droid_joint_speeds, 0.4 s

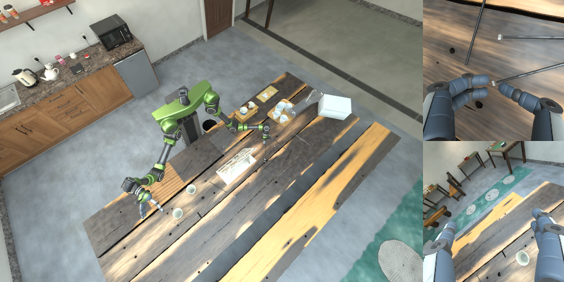R joints 58 71 87 78 -95 107, 578 -657 674, 84 -20 -51, -42 -83 -37, 126, tips 0 -75 146, 12 74 147, -12 74 147. L joints 42 28 76 29 -101 62, 558 602 51, 21 34 -92, 27 -92 -28, 14, tips 0 16 129, 12 -15 131, -12 -15 131. Torso joints 581. Base. Camera 943 -375 1850, -39 24 -89, 63 78 -6

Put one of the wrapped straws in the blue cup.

[0.00, 0.00, 0.00, 0.00, 0.00, 0.00, 0.00, 0.000, 0.000, 0.000, 0.000, 0.000, 0.000, 0.000, 0.000, 0.000, 0.04, 0.04, -0.05, 0.24, 0.35, 1.38, 0.89, 0.000, 0.000, 0.000, 0.000, 0.000, 0.000, 0.000, 0.000, 0.000, 0.000, 0.000, 0.000, 0.000]
